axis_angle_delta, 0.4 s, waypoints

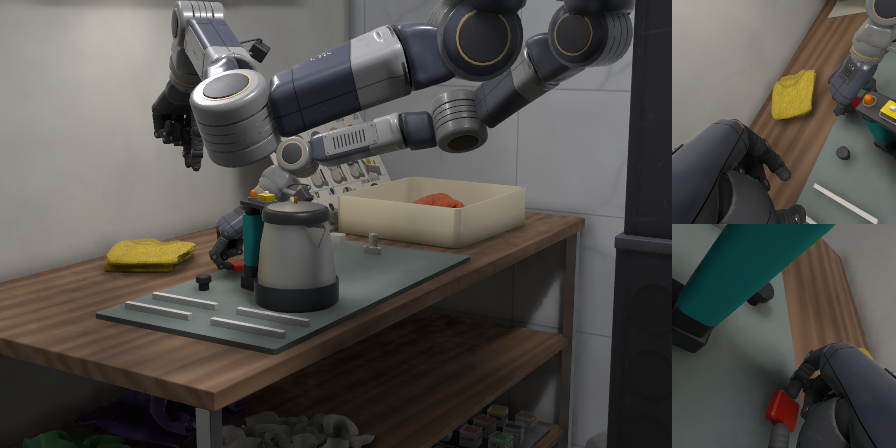R 686 -69 14, 16 -11 -98, 54 84 0, 13, tips 17 27 106, 18 67 107, 6 44 66, -9 40 59, -21 40 53. L 590 154 252, -1 0 -100, -84 54 1, 13, tips 15 -27 125, 15 -67 126, 6 -43 74, -10 -41 65, -22 -39 60. Base. Camera -445 1311 456, 54 -82 -20, -83 -55 -1

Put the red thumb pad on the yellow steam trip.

right position: -0.1 0.1 8.5; gripper: 0.0; thumb: 0.0 0.5 -0.2; index: 0.0 -0.5 -0.2; middle: 0.0 0.1 -0.2; ring: -0.1 0.1 -0.2; little: 0.0 0.1 -0.2
left position: 0.0 0.0 0.0; rotation: 0.95 -0.30 0.02 0.1; gripper: 1.4; thumb: 0.1 0.0 -0.1; index: 0.0 0.0 0.0; middle: 0.0 0.0 0.0; ring: 0.0 0.0 0.0; little: 0.0 0.0 0.0
base: 0.0 0.0 0.0
